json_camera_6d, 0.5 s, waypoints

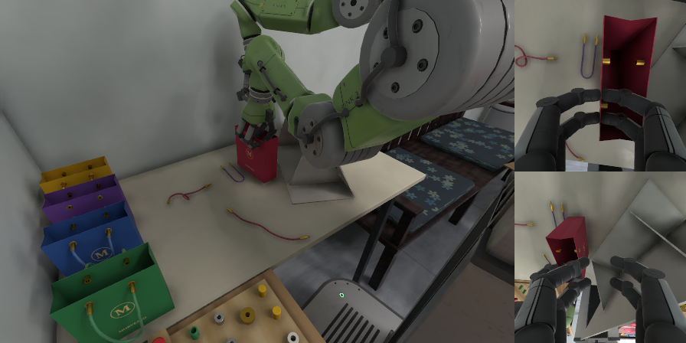R 24 -228 786, 21 91 37, 76 -39 52, 29, tips 18 -23 146, 18 22 146, -18 22 146, -18 -22 147. L -7 -83 741, -10 72 69, 77 -39 51, 0, tips 19 8 130, 18 -6 130, -18 -6 130, -18 7 131. Base. Camera 509, -2 -81 -59
{"right": {"position": [0.024, -0.228, 0.786], "rotation": [-0.615, -0.167, 0.771, 0.759, -0.389, 0.521], "gripper": 0.029, "thumb": [0.018, -0.023, 0.146], "index": [0.018, 0.022, 0.146], "middle": [-0.018, 0.022, 0.146], "ring": [-0.018, -0.022, 0.147]}, "left": {"position": [-0.007, -0.083, 0.741], "rotation": [-0.636, -0.581, 0.508, 0.765, -0.387, 0.515], "gripper": 0.000, "thumb": [0.019, 0.008, 0.130], "index": [0.018, -0.006, 0.130], "middle": [-0.018, -0.006, 0.130], "ring": [-0.018, 0.007, 0.131]}, "base": [0.000, 0.000, 0.000]}

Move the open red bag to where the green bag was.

{"right": {"position": [0.023, -0.228, 0.787], "rotation": [-0.615, -0.167, 0.771, 0.759, -0.390, 0.521], "gripper": 0.029, "thumb": [0.018, -0.023, 0.146], "index": [0.018, 0.024, 0.147], "middle": [-0.018, 0.023, 0.147], "ring": [-0.018, -0.023, 0.147]}, "left": {"position": [-0.007, -0.074, 0.747], "rotation": [-0.635, -0.579, 0.511, 0.766, -0.390, 0.510], "gripper": 0.000, "thumb": [0.019, 0.000, 0.125], "index": [0.018, 0.007, 0.121], "middle": [-0.018, 0.008, 0.122], "ring": [-0.018, -0.008, 0.122]}, "base": [-0.001, 0.000, 0.000]}
